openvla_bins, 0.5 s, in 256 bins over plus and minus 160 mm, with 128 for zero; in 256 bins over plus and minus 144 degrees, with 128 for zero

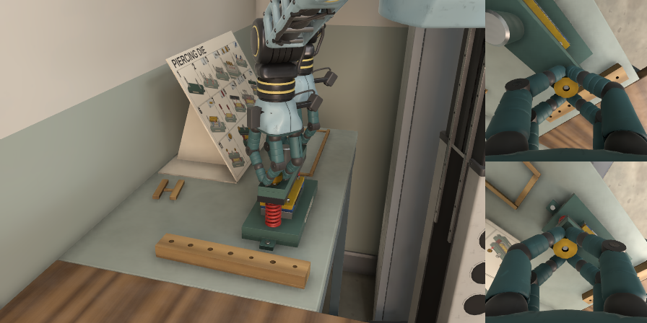R 103 -46 925, 1 92 40, 47 35 -81, 0, tips 19 -9 131, 19 7 130, -19 8 130, -19 -8 130. L 52 22 777, 1 92 40, 52 34 -79, 0, tips 19 6 129, 19 -8 130, -19 -6 129, -19 7 130. Base. Camera 1273, -1 -92 -40

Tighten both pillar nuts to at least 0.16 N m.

128 127 128 128 120 125 25 128 121 130 128 137 130 128 136 130 128 119 130 128 127 128 128 120 124 13 128 135 130 128 119 131 128 119 131 128 137 131 128 128 128
